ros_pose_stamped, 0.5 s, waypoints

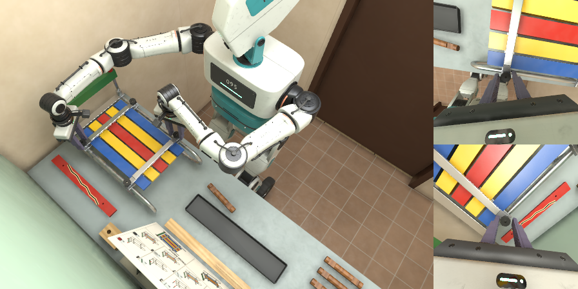R 611 -370 149, 0 0 -100, 79 61 0, 36. L 332 -119 149, 0 0 -100, 33 -94 0, 36. Base. Camera 714 417 1255, -36 -30 -88, -66 75 2
right_pose: {position: {x: 0.6109, y: -0.3698, z: 0.1489}, orientation: {x: -0.441, y: -0.898, z: 0.000, w: 0.001}}
right_gripper: {position: 0.0358}
left_pose: {position: {x: 0.3324, y: -0.1187, z: 0.1485}, orientation: {x: -0.986, y: -0.168, z: 0.000, w: 0.001}}
left_gripper: {position: 0.0358}
base: {forward: 0.0000, left: 0.0000, turn_left: 0.000}

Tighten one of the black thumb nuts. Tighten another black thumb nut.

right_pose: {position: {x: 0.6109, y: -0.3705, z: 0.1485}, orientation: {x: -0.187, y: -0.982, z: 0.000, w: 0.000}}
right_gripper: {position: 0.0198}
left_pose: {position: {x: 0.3328, y: -0.1187, z: 0.1486}, orientation: {x: -0.906, y: -0.424, z: 0.000, w: 0.002}}
left_gripper: {position: 0.0198}
